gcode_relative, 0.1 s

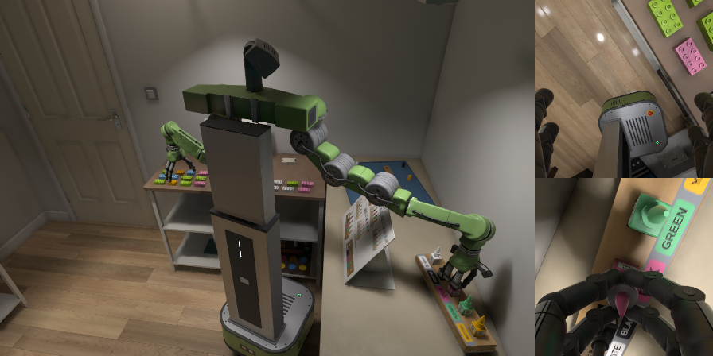R 4 -800 101, 0 0 -100, -79 61 0, 0, tips 19 -9 145, 18 7 145, -18 6 145, -18 -9 145. L 76 543 161, 0 0 -100, 96 -30 0, 126, tips 18 74 147, 18 -74 147, -18 -74 147, -18 74 147. Base. Camera -972 -648 1061, 72 44 -54, 49 -87 -5

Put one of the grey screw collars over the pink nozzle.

T1 G91 G1 X0.0 Y0.0 Z0.0 A0.0 B0.0 C-12.4 S0.0
